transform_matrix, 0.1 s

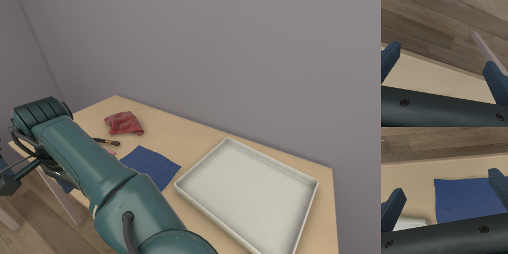R 401 -104 182, 0 0 -100, 0 100 0, 110. L 382 255 136, 0 0 -100, 0 100 0, 110. Base. Camera 270 -408 548, 76 31 -58, 38 -92 1
right matrix: -1.000 0.000 0.003 0.401 0.000 1.000 -0.002 -0.104 -0.003 -0.002 -1.000 0.182; gripper: 0.110
left matrix: -1.000 -0.001 0.003 0.382 -0.001 1.000 -0.002 0.255 -0.003 -0.002 -1.000 0.136; gripper: 0.110
base: 0.000 0.000 0.000

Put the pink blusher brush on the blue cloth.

right matrix: -1.000 0.000 0.000 0.403 0.000 1.000 0.000 -0.105 0.000 0.000 -1.000 0.181
left matrix: -1.000 0.000 0.000 0.384 0.000 1.000 0.000 0.253 0.000 0.000 -1.000 0.136
base: 0.030 -0.018 -0.027
